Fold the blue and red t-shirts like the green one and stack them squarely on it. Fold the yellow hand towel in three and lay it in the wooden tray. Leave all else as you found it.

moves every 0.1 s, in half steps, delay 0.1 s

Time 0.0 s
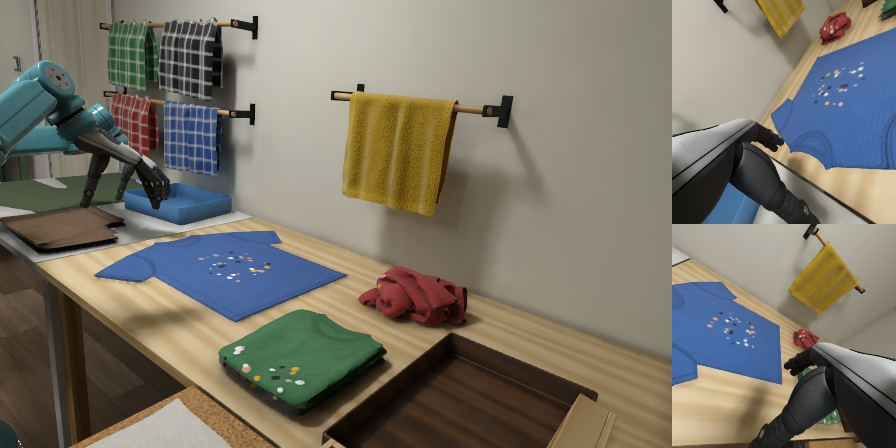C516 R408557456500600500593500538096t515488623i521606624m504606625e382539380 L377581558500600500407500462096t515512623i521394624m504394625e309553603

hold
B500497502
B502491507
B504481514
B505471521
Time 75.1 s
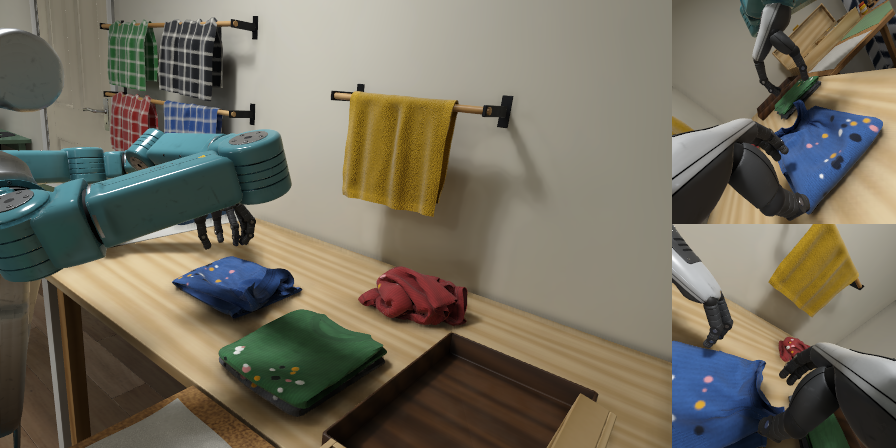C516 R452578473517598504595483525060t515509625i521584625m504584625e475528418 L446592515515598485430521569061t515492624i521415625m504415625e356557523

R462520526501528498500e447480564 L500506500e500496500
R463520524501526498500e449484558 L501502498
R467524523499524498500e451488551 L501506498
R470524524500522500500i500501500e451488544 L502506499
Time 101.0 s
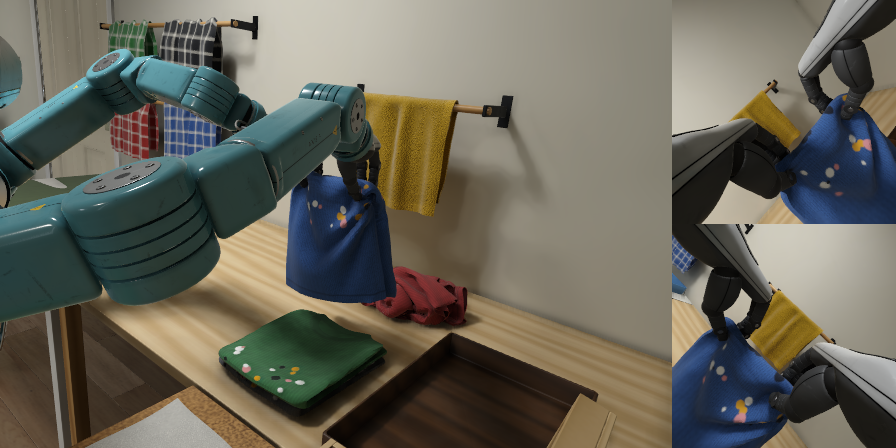C516 R517539433517590539536457583004t519540622i521560625m505558624e470527333 L494538451533590526429543444004t513461623i522442625m504442626e404504472

hold
hold
hold
hold
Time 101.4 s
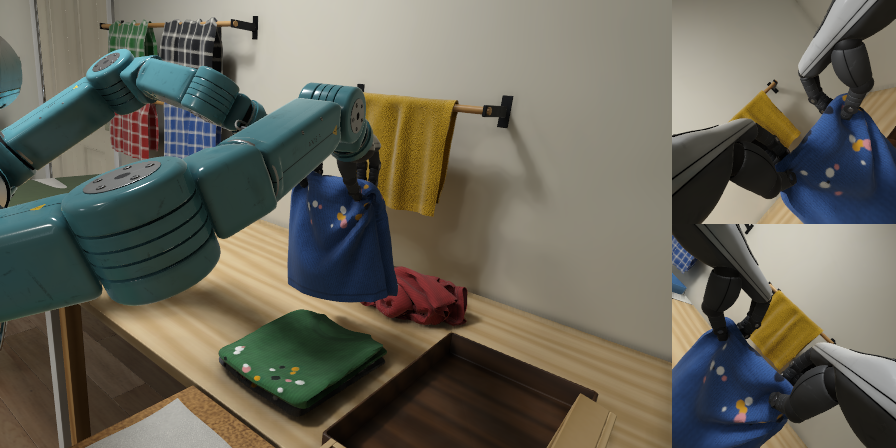C516 R517539433517590539536457583004t519540622i521560625m505558624e470527333 L494538451533590526429543444004t513461623i522442625m504442626e404504472

hold
hold
hold
R516506504 L516506504
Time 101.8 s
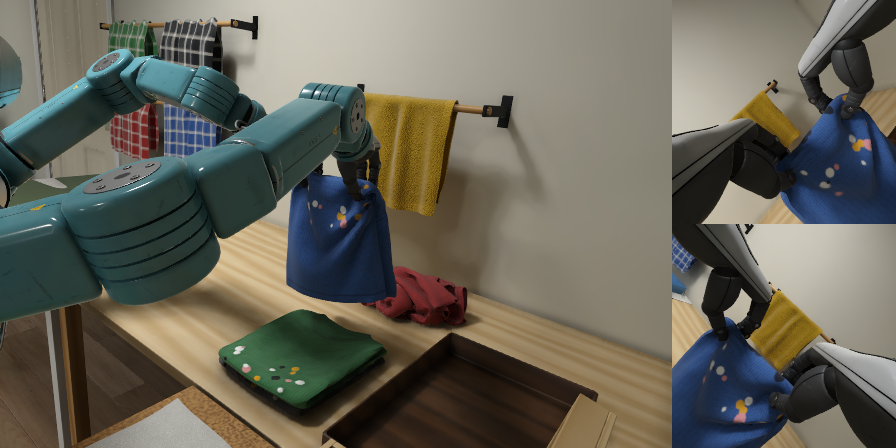C516 R517539433517590539536457583004t519540622i521560625m505558624e470527333 L494538451533590526429543444004t513461623i522442625m504442626e404504472

R531510507 L531510505
R538514507500498500500 L535514506
R533512505500498500500 L530514503500498500500
R526512503 L525512501
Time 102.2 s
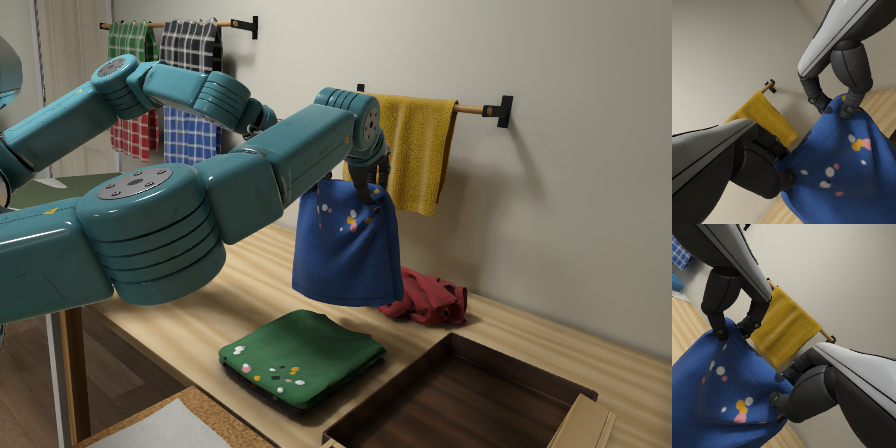C516 R523540434517590539535457583004t519540622i521560625m505558624e470530337 L499540452533591526429542444004t513461623i522442625m504442626e407507471

R521514502 L521514500
R517516501 L515516500
R510516499 L510516497
R503514497 L503514497
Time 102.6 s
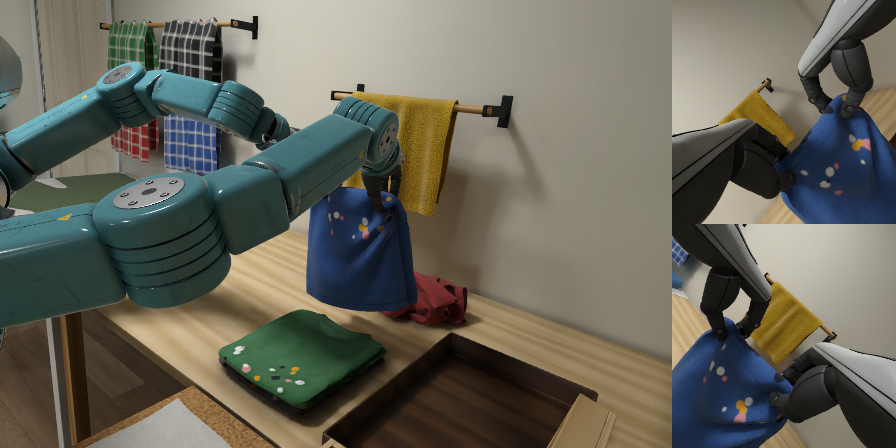C516 R527544434517591539535458583004t519540622i521560625m505558624e471532341 L504543452533591527430542443004t513461623i522442625m504442626e410510469

R498516494 L499516496
R495518491 L494518494
R492518488502500499500 L490518488501500498500
R490518486 L490518486e499496496
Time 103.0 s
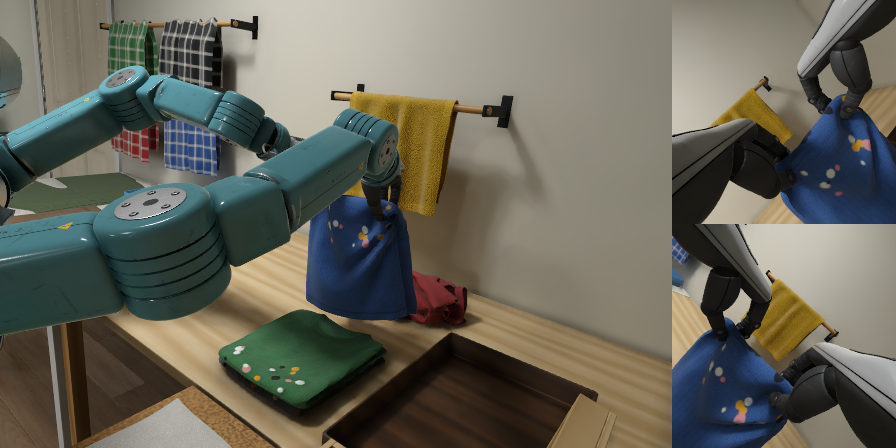C516 R527547433517590539535457583004t519540622i521560625m505558624e471534339 L504547451533591527430543443004t513461623i522442625m504442626e411511469

R489520485502500499500 L489520485502500499500
R489522485e500506466 L489522485502500499500
R487522483502498499500e500506466 L487522483
R483522480e499508463 L483522480502500499500
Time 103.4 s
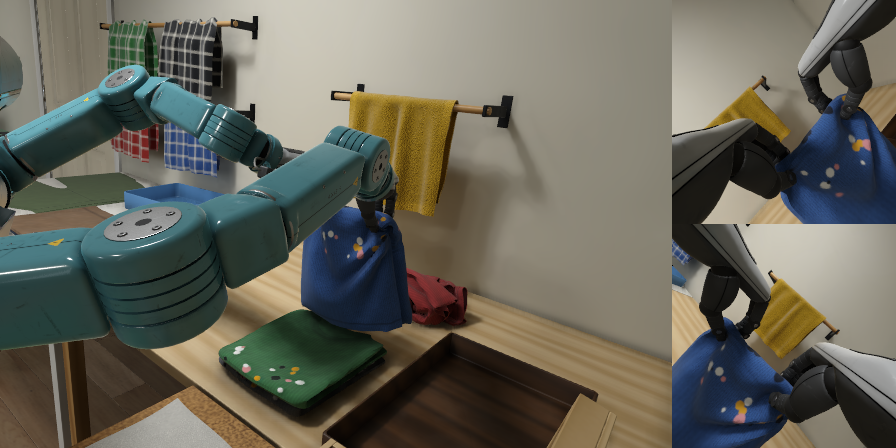C516 R525551430517590540535456583004t519540622i521560625m505558624e472536332 L502551448534590528430544444004t513461623i522442625m504442626e411511468

R483524478502500499500 L483524478501500498500
R482526476502500499500 L482524476501500498500
R482524476504500501500 L482526476
R482526476 L482526476502500499500
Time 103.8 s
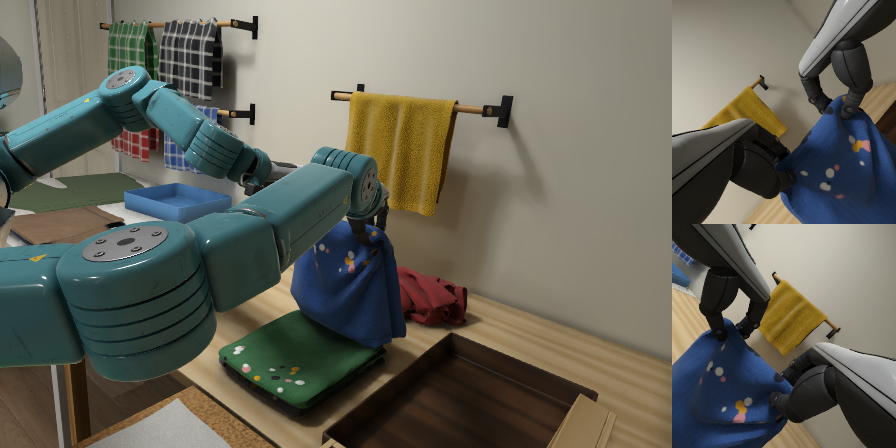C516 R522556426518589542534455582004t519540622i521560625m505558624e472538324 L498556444536589529431546444004t513461623i522442625m504442626e412511467

R482528476502500499500 L480528477
R480528477 L480528477501500498500
R480528477502498499500 L482528476
R482528474 L482528474502500499500e508502479
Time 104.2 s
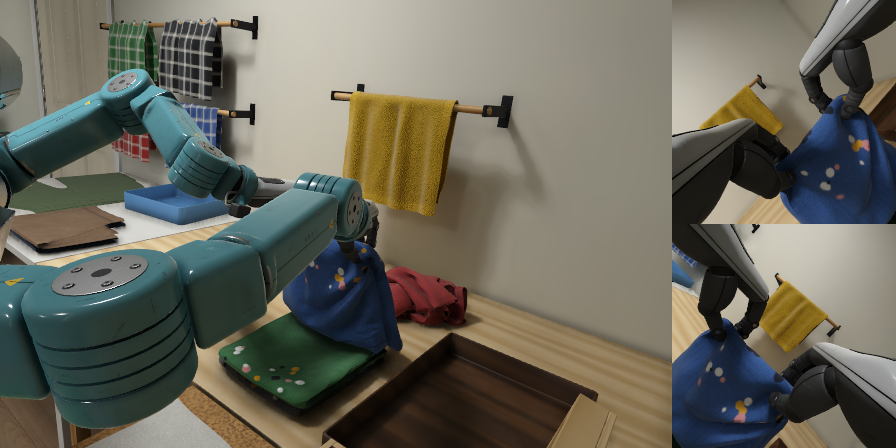C516 R518562421518588544534453581004t519540622i521560625m505559624e471541316 L494562439537588530432547444004t513461623i522442625m504442626e413513465

R482530474502500499500 L480530475502498499500
R480530475 L480530475
R480532477502500499500e488506468 L480532477501500498500e514522491
R480534475 L480532475e517532501
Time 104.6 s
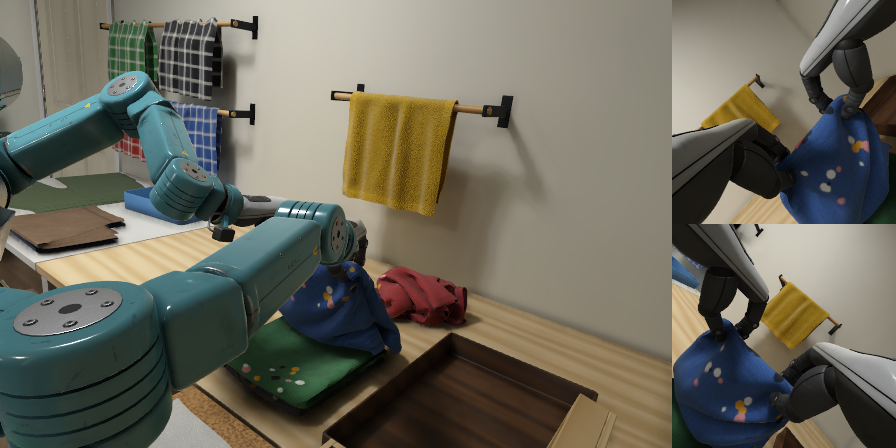C516 R514568415519587545534451581004t519540622i521560625m505559624e469544308 L490568434537588531432548444004t513461623i522442625m504442626e415514462

R480534475502500499500 L479534473e520538498
R479536473 L480536475502500499500e521542494
R480530475 L482532476e520544496
R487520485 L489522485
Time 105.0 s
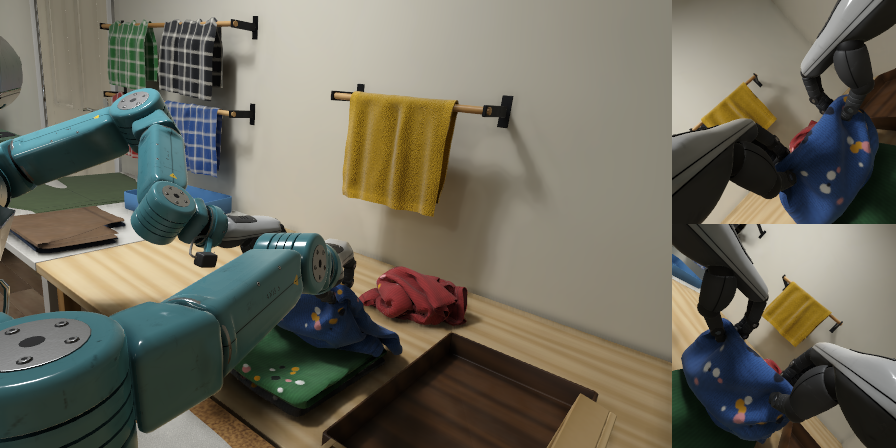C516 R509575410519587546534450580004t519540622i521560625m505559624e466546301 L486575428539587531433550445004t513461623i522442625m504442626e419521461

R497506497 L496506493
hold
R500500500
hold
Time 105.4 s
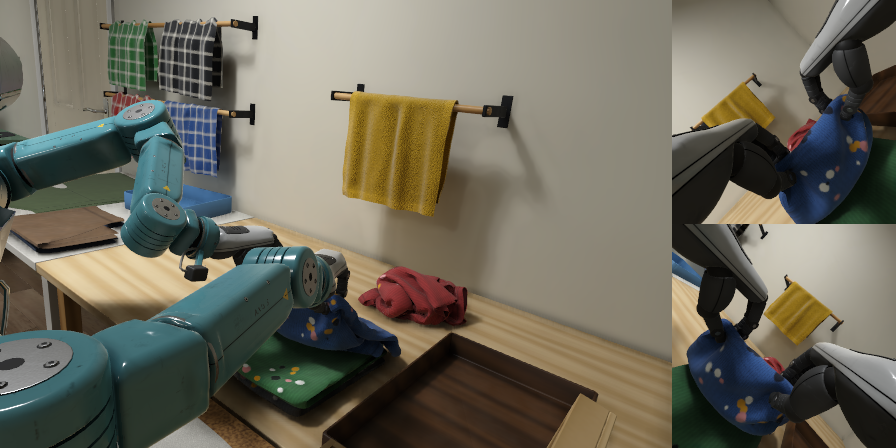C516 R508578408519587546534450580004t519540622i521560625m505559624e465547299 L484578426539587532433550445004t513461623i522442625m504442626e421525460

R497504497502500499500 L498504499
R490514486 L490514488e508524500
R483522480502500499500 L483522480501500498500e513538496
R483526478502500499500 L482526476e515544493
R483526478502500499500 L483526478501500498500e514546491
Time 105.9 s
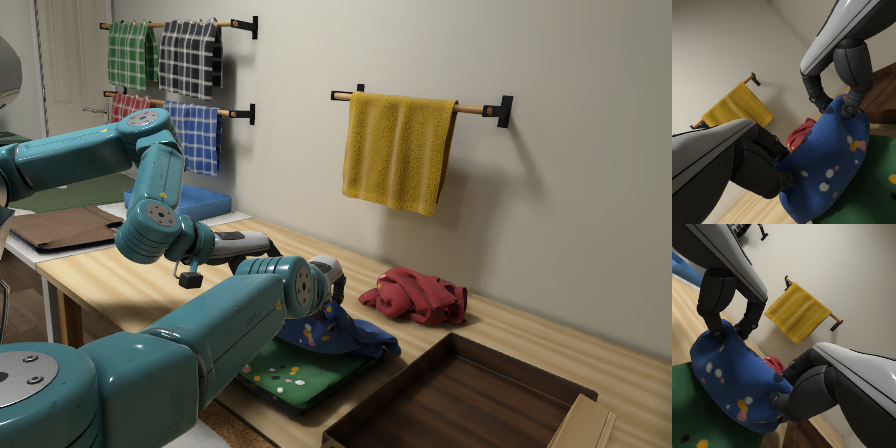C516 R506580406519586547534449579004t519540622i521560625m505559624e464548296 L482580424539586532433550446004t513461623i522442625m504442626e422529460

R483524480 L483524480e512546492
R482522481502500499500 L482522481501500498500e510546493
R484520482 L484522482e509540489
R486520481502500499500 L486520481502500499500
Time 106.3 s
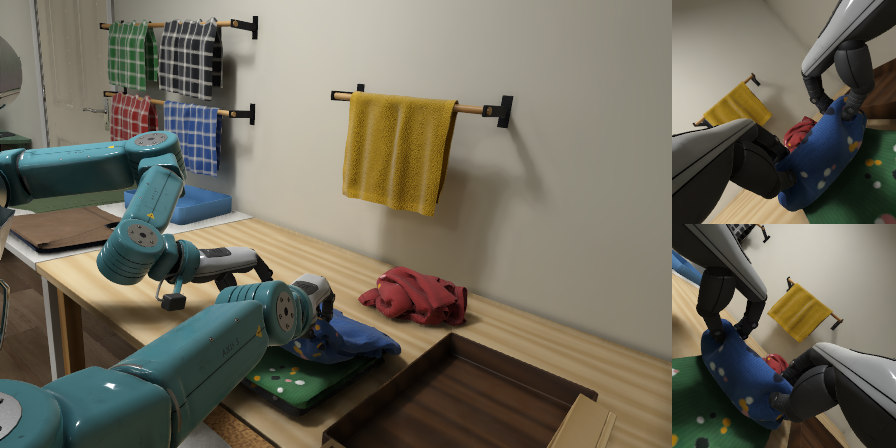C516 R502586401520585548533448579004t519540622i521560625m505559624e461551291 L479586420540585533434552446004t513461623i522442625m504442626e425539458

R487520483 L487520483502500499500
R485520486 L487520485e502502480
R487518485502498499500 L488518487501500498500e502494479
R489516485 L487516485e502494479
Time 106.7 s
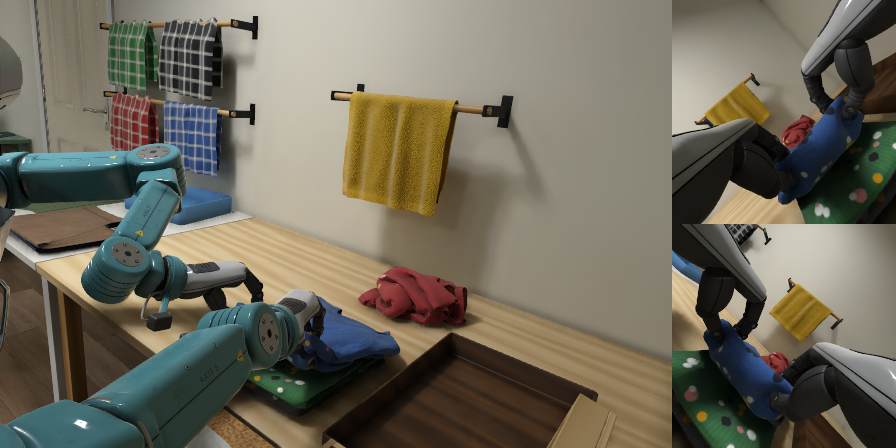C516 R499590398520585549533447578004t519540622i521560625m505559624e458554288 L476590416541585533434553446004t513461623i522442625m504442626e426543455

R490518486 L489518485e502498480
R490516488502500499500 L490516486e502498479
R490516488 L490514488e501498483
R490516488 L490514488e501500483
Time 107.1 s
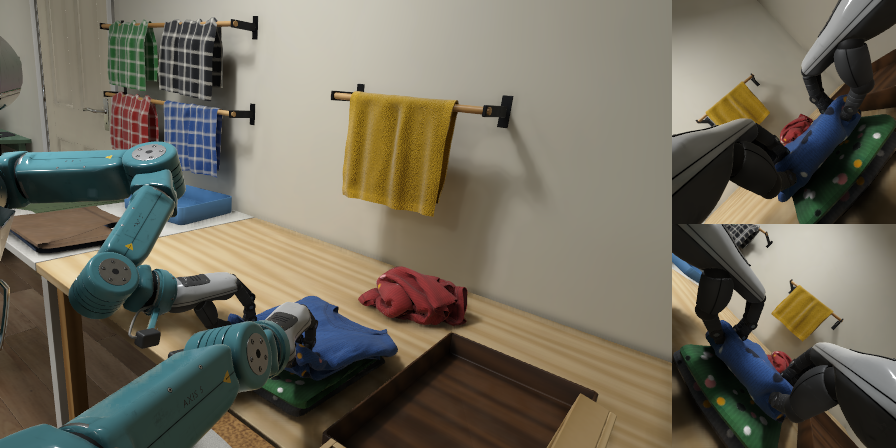C516 R497593395520584550533446578004t519540622i521560625m505559624e456556285 L473594413542584534435554447004t513461623i522442625m504442626e426542451

R491514490 L493514490502500499500e501502483
R493510492 L495510491e500502487
L496506495e500500494
hold
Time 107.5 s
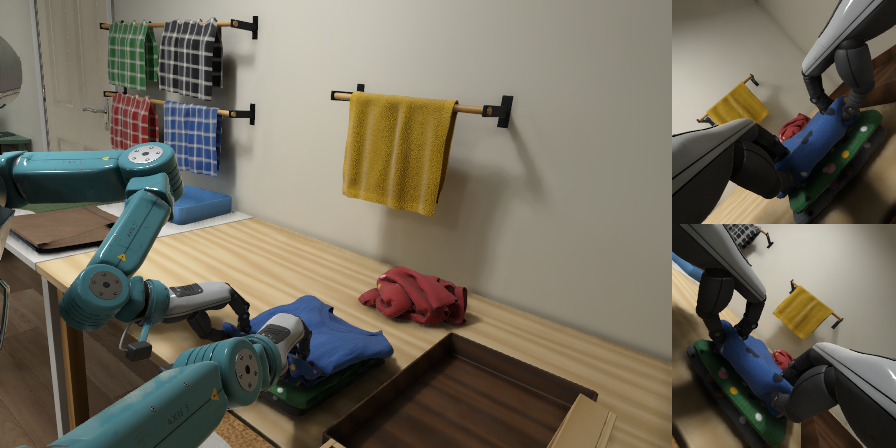C516 R495596393520584550533446578004t519540622i521560625m505559624e454557283 L472596411542584535435555447004t513461623i522442625m504442626e427542447

hold
hold
hold
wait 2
R500500500501500498500
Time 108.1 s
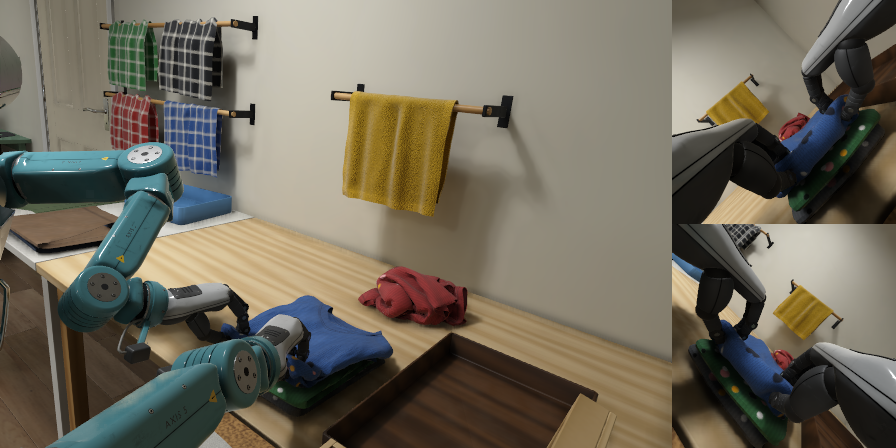C516 R495596392520584550533446578004t519540622i521560625m505559624e454557283 L471596411542584535435554447004t513461623i522442625m504442626e427542447

hold
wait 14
Rt499515494 Lt504483493i498512495m500508496
Rt498515494i499487495m500495498 Lt503493498i498506498m500504498
R500500500498500501500t498510497i499490497m500497499 Lt502504501i499499500m500498499
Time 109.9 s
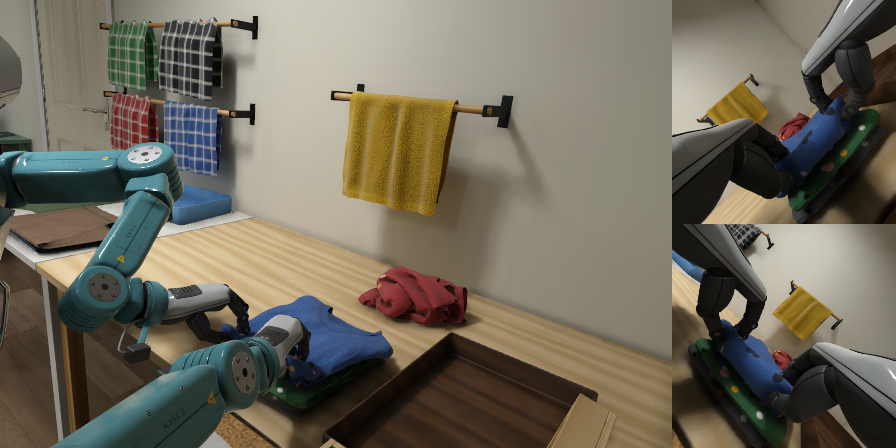C516 R495596392521584551532445577005t519540622i521560625m505559624e454558283 L471596411542584535435554447004t513461623i522442625m504442626e427542447

Rt497499500i500498499m500501500 Lt502506501i499498500
Rt496490502i501504500m500505500 L500498500498500501500t502511501i500493500m500493499
R499500498i501502500m500504500 Lt501506501i500496500m500497500
R499498498499500502500t497487501i500508500m499508500 Lt501509500i500493500m500493500
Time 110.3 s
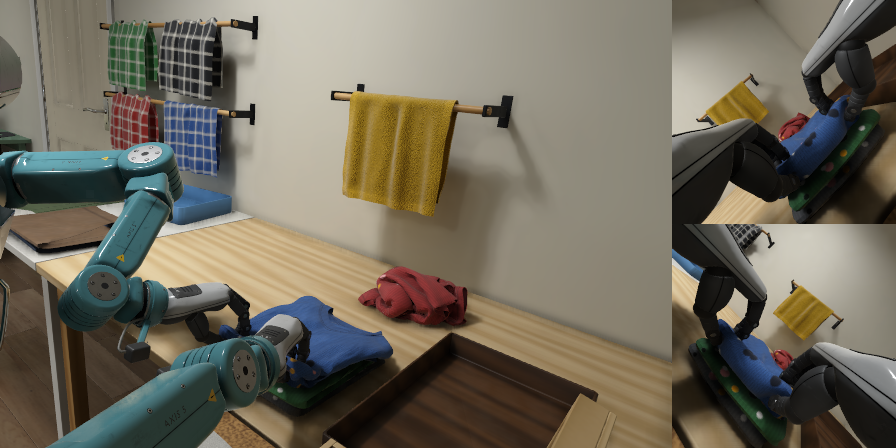C516 R495596392521584550532446578013t517534624i521562625m505562625e454558283 L471596411542584534435554447017t515469624i521437625m504437625e427542447

Rt498493501i500503501m500503501 L499500498499500502500t500502500i500498500m500498500
R500498500498500501500t500493500i500507500m500506500 Lt500505500i500494500m500494500
Rt500499500i500502500m500502500 L498498501t500501500i500498500m500498500
R498498499498500501500t501496500i500505500m500506500 L498498501498500501500t500505500i500494500m500494500
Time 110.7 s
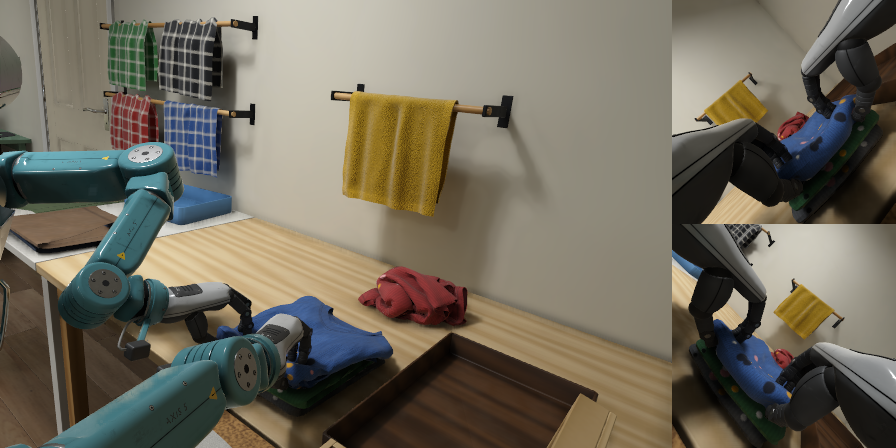C516 R495596392520585549533447578028t515525625i521568625m504568625e454557283 L471596410541585533434553446027t515474625i521432625m504432625e427542447

R498498499496500501500t500499500i500502500m500502500 L499498498499500502500t500502500i500498500m500498500
R497496497496500501500t500495500i500505500m500505500 L499496496497500503500t500506500i500495500m500495500
R496496495496500501500t500498500i500502500m500501500 L496494493497500503500t500502500i500498500m500498500
R496492493494500502500t500495500i500505500m500505500 L494490494495500506500t500505500i500495500m500495500
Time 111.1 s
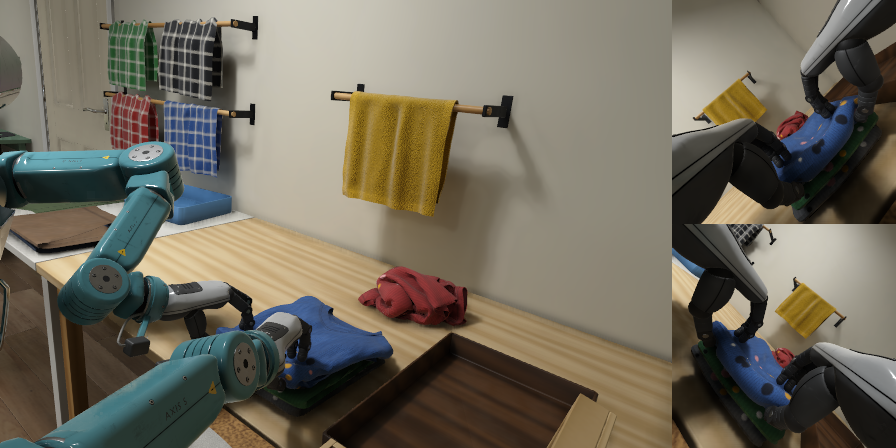C516 R494596391519586547533449579036t515522624i521572625m504572625e454556283 L471596410539586532433551445036t515478624i521428625m504428625e427542448

R494488494493500504500t500498500i500502500m500502500 L493488492496500507500t500502500i500498500m500498500
R494486495491500505500t500496500i500504500m500504500 L496486493494500506500t500504500i500496500m500496500
R496484495490500503500t500498500i500501500m500502500 L496484495494500506500i500498500m500498500
R499480498489500504500t500496500i500503500m500503500 L499482498492500509500t500503500i500497500m500497500
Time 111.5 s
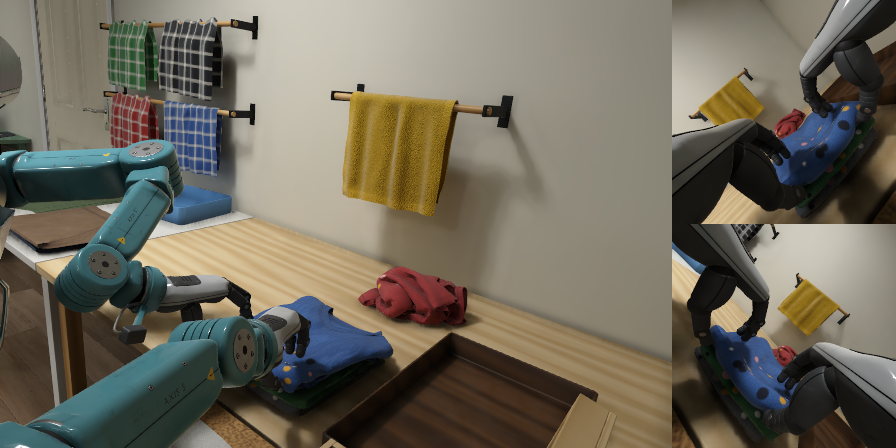C516 R493593390517589542535455582043t515518624i521576625m504576625e454553282 L470593408535589528431545444043t515482624i521424625m504424625e426541449

R501478502489500505500t500498500 L501478502493500511500
R501472504487500506500t500497500m500502500 L503474503493500511500t500502500i500498500m500498500
R501468504487500504500i500502500 L503468503491500511500t500502500
R501466504489500504500m500501500 L503466503491500511500
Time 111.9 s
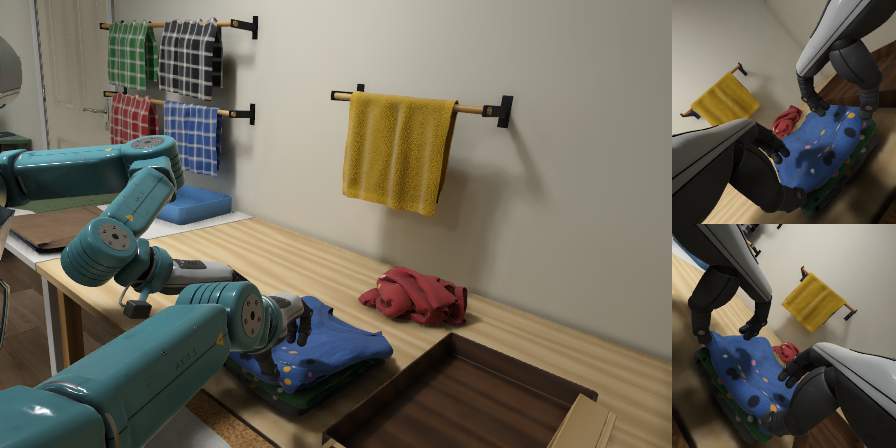C516 R493588390514593534536463586048t515515624i521578625m504578625e455550284 L470588408529593523428537441048t515484624i521421625m504421625e426538452

R501466504491500505500 L503466503494500508500
R506466505493502504500 L502466508495500506500
R509466508494502502500e511476515 L500466515497502503500e489470520
R512466513496502501500 L497466524497504503500e484458530
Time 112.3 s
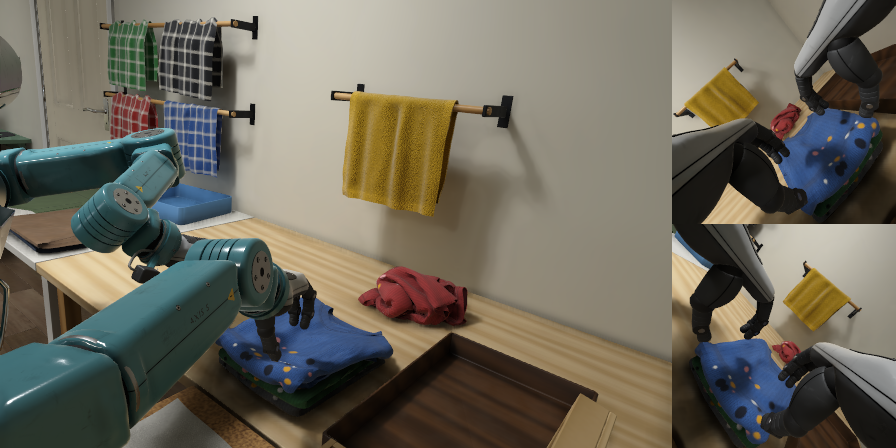C516 R494581391512595528537470588050t515514624i521579625m504579625e457546287 L470581409523595519426530440049t515485624i521421625m504421625e425535455

R515464516496504501500 L495464533497506503500e480458537
R521464521496506501500 L494464544499506502500e472450546
R525462526496506501500 L493464552499508502500e463438551
R527462527498506501500 L491462559499508502500e455442558
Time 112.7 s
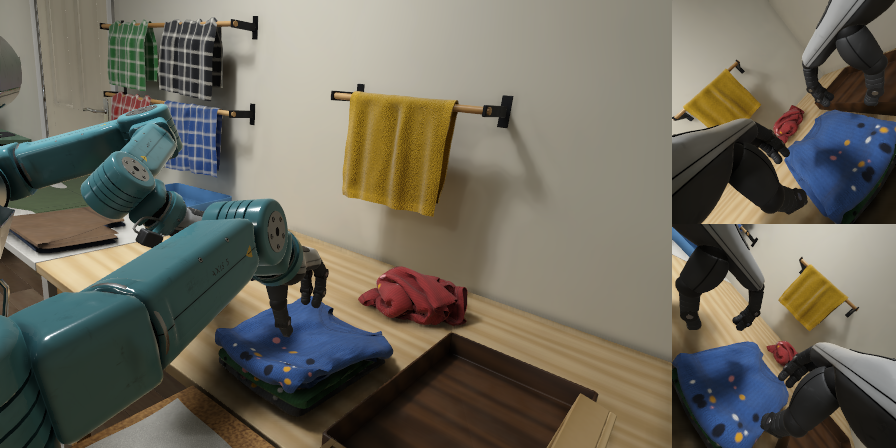C516 R498573394511596525540473587050t515514624i521579625m504579625e460541292 L469573417522596517423528443049t515485624i521421625m504421625e420526463

R530460530498508501500 L491460566499510502500e453462571
R533460534498508501500 L491460572499510502500e449478580
R533462534500508500500 L490462570498510501500
R521476521 L493476544500506500500
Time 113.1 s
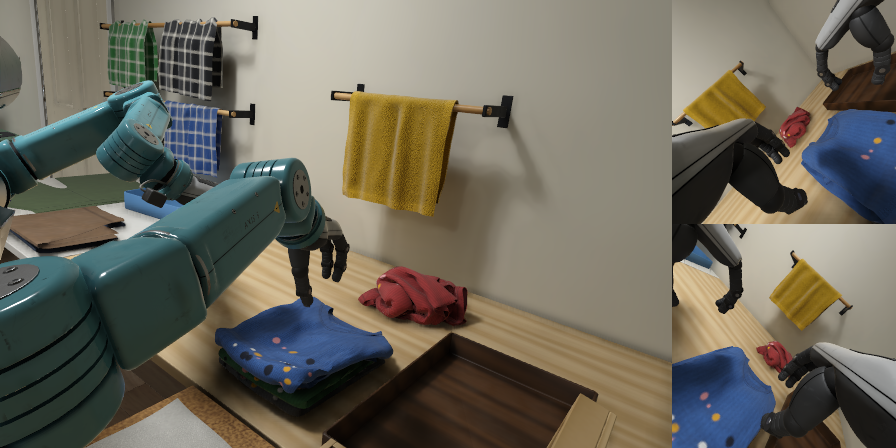C516 R504565401512597523545474586050t515514624i521579625m504579625e464536300 L467565431522597514418526448049t515485624i521421625m504421625e410517478

R508490506 L496490516
hold
hold
hold
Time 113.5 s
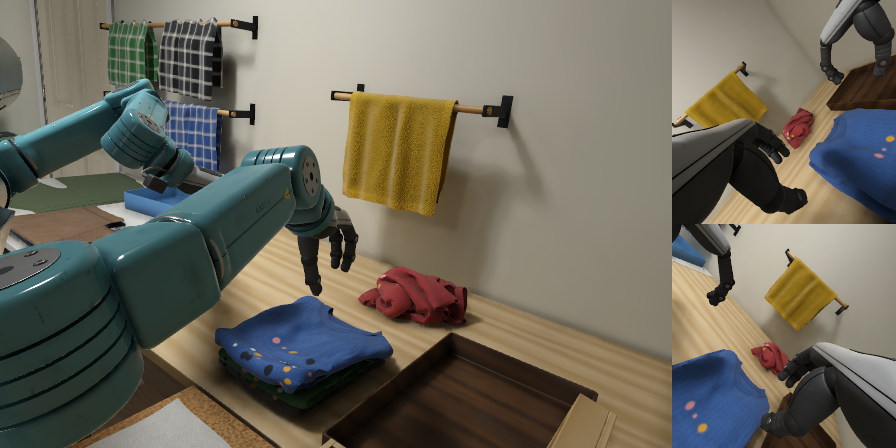C516 R506563403512597523546474585050t515514624i521579625m504579625e466535304 L466563435522597513417526450049t515485624i521421625m504421625e406516484

hold
B503502505
B513506518
B527512535
R502504508 B538518550
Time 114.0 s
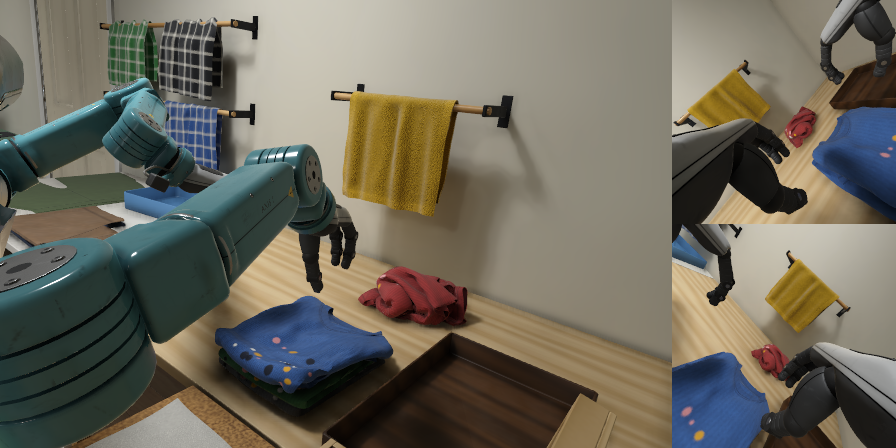C516 R507562407512596524544473586050t515514624i521579625m504579625e469535308 L466562439522596514419527448049t515485624i521421625m504421625e405516487

B544523559
B546524561
B543521557
B534516546
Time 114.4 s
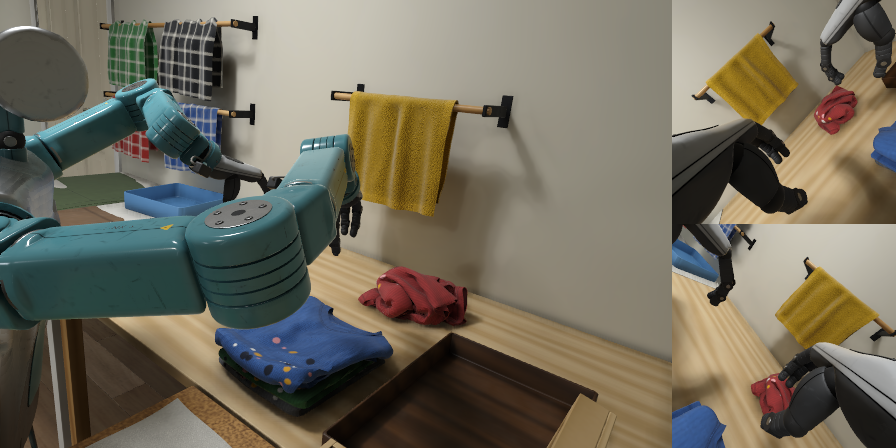C516 R512563452508597525529474592050t515514624i521579625m504579625e491535347 L466563476519597517429526435049t515485624i521421625m504421625e399516512

B522511530
B509505512
hold
hold
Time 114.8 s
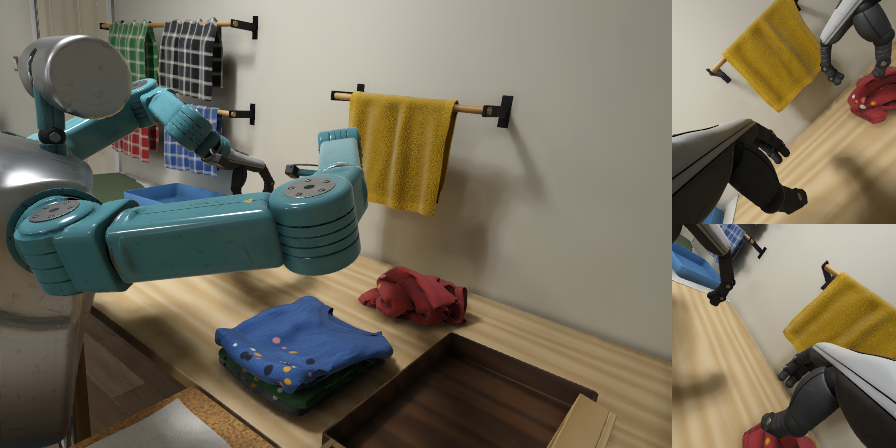C516 R512563478505597525520474595050t515514624i521579625m504579625e501535371 L464563497518597519435526428049t515485624i521421625m504421625e393516526

hold
hold
hold
hold
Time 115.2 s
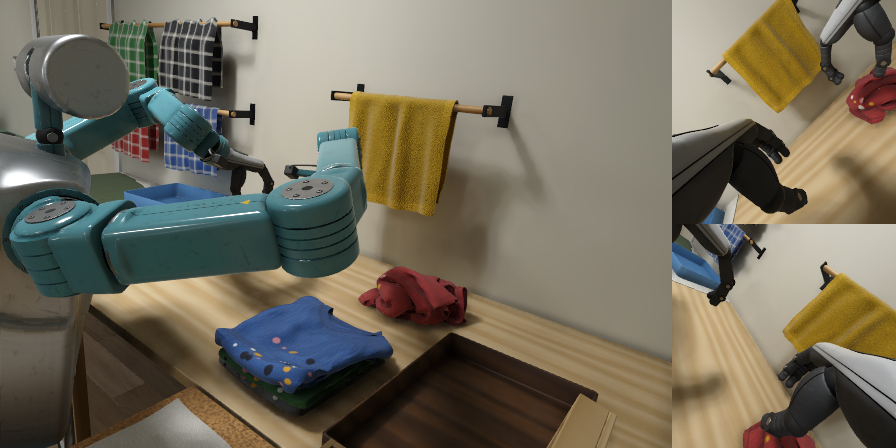C516 R512563476505597526520474594050t515514624i521579625m504579625e501535370 L464563496518597519435526428049t515485624i521421625m504421625e393516525

R527502498502514499500t501501500i500499500m500499500 L530508495502512499500t500499500i500501500m500501500
R554506498504530499500t501502500i500497500m500498500 L562518490501522498500t500498500i500502500m500502500
R566510497504536499500t501505500m500499500 L576524487501526498500t500495500i500503500m500501500
R562508498504534499500t500502500m500498500 L572522489501528498500t500498500i500502500m500502500
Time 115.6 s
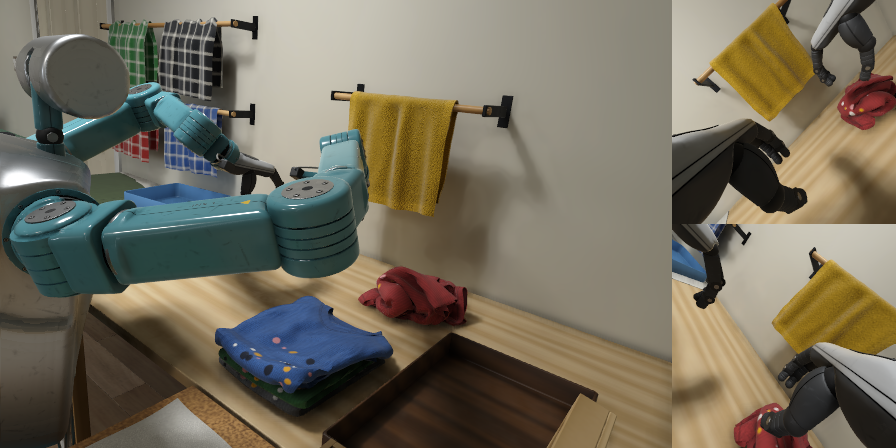C516 R519564476509596526533472590048t515515624i521578625m504578625e501535370 L472565494520596518429527435047t515484624i521422625m504422625e395519525

R558508499503534497500t500504500i500497500 L568520490501528498500t500497500i500502500
R558510499503534497500t500509498i500494499m500496499 L568520490501526498500t501493499i500505500m500503500e522522491
R558512499503532497500t500501500i500499500m500499500 L566520490501524498500t500499500i500501500m500501500e524522489
R556512498503530497500t500505500i500496500m500497500 L562520490501522496500m500502500e524524489
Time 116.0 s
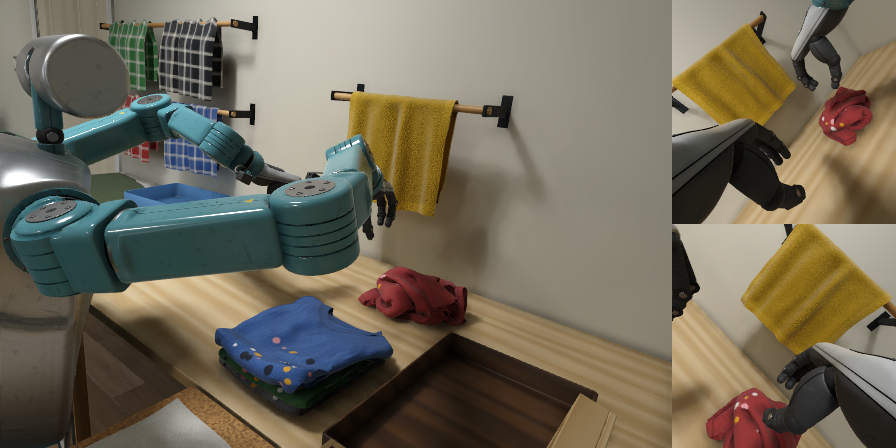C516 R532566476517595525554470579037t515522624i521573625m504575625e501536372 L487570492524596515418528450039t516479624i521426625m504424625e401524523

R552512499503528497500t500497501i500501501m500499501 L558522491501522496500i500499500m500501500e522522489
R552512501503528497500t500502500i500498500m500499500 L558522493501520498500t500501500
R552512501503526497500t500498500i500501500m500499500 L554522492499520498500i500501500
R551512501503524495500t500499500i500499500m500498500e500502521 L550520493499518498500i499500500
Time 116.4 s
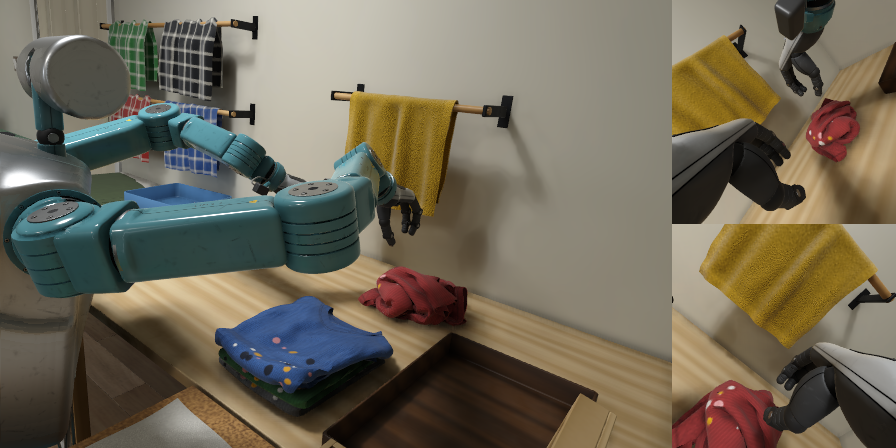C516 R544568475523594523568467565036t515522624i521572626m504574625e502537376 L500574490527595512412530464040t515481624i521425625m504425625e406529520

R546514501501524496500t500499500e499500525 L548520492501516498500i500501500m500501500
R544514501501524498500e500504527 L546520492501514498500m500499500
R545514503501522498500t500501500e500508527 L542522493499514498500t500496500i500503500m500501500
R545514503501520498500i500499500e499506530 L539522497499512498500t500499500i501500500m500499500
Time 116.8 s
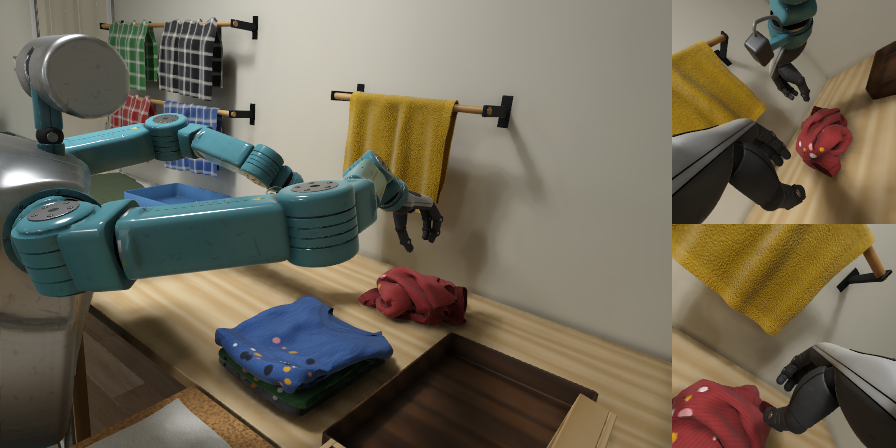C516 R554571475529594520578465552036t515521624i521572626m504572625e502537381 L510578488529595509408531474040t515481624i521426625m504425625e410534517

R541514504501518498500m500499500 L536520495500510500500t500496500i500502500m500502500
R539514503501516496500 L532518494500510500500t500501500i500499500m500501500
R539518503501516496500 L530522495500508500500
R539518505501516498500i500499500 L529522498499508498500e518528484
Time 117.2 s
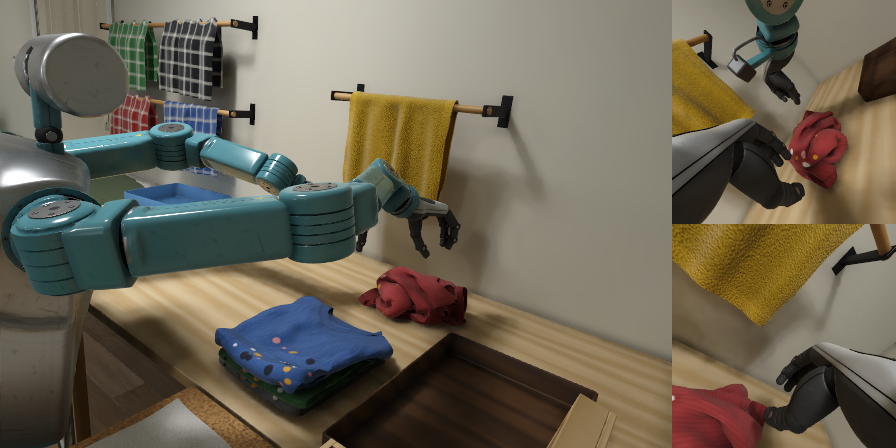C516 R563574476534593516583463541034t515522624i521571626m504571625e502539388 L517583487530595506407530482036t515478624i521427625m504427625e414538513

R537516503501514498500t500501500 L526520496500508500500e514538485
R535518504501514498500 L524520497500506500500e514542485
R533520505501512498500 L524520497500504500500
R531520505501512498500 L522522497501504502500
